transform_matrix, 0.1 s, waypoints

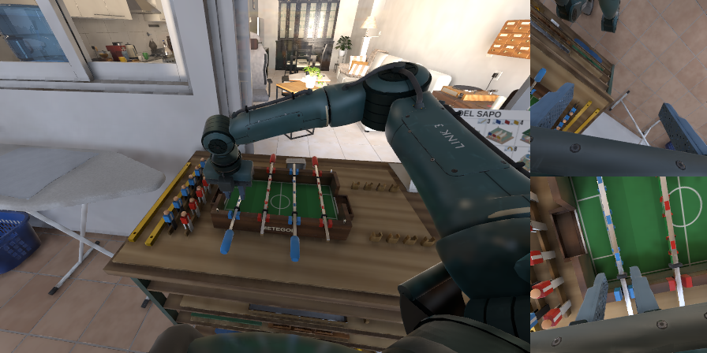R 504 -103 114, 20 -11 -97, -48 -88 0, 30. L 266 232 394, 0 0 -100, 0 100 0, 110. Base. Head -22 38. Camera 109 -32 483, 73 -30 -61, -37 -93 0
right matrix: 0.854 -0.480 0.203 0.504 -0.466 -0.878 -0.114 -0.103 0.233 0.003 -0.973 0.114; gripper: 0.030
left matrix: -1.000 -0.001 0.001 0.266 -0.001 1.000 0.001 0.232 -0.001 0.001 -1.000 0.394; gripper: 0.110
base: 0.000 0.000 0.000
head: -0.384 0.661

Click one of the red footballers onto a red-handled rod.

right matrix: 0.859 -0.480 0.176 0.509 -0.470 -0.877 -0.099 -0.052 0.202 0.002 -0.979 0.114
left matrix: -1.000 -0.001 0.000 0.266 -0.001 1.000 0.000 0.232 0.000 0.000 -1.000 0.394
head: -0.382 0.661
